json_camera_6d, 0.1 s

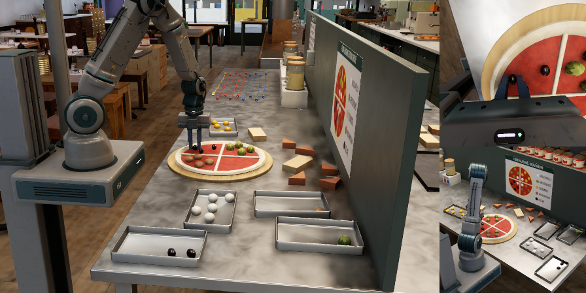R -90 -3 1578, 0 94 33, 100 3 -9, 18. Base. Camera 564, 0 -94 -34
{"arm": {"position": [-0.090, -0.003, 1.578], "rotation": [0.095, -0.334, 0.938, 0.995, 0.029, -0.091], "gripper": 0.018}, "base": [0.000, 0.000, 0.000]}

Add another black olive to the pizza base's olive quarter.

{"arm": {"position": [-0.090, -0.003, 1.579], "rotation": [0.096, -0.334, 0.938, 0.995, 0.030, -0.091], "gripper": 0.032}, "base": [0.000, 0.000, 0.000]}
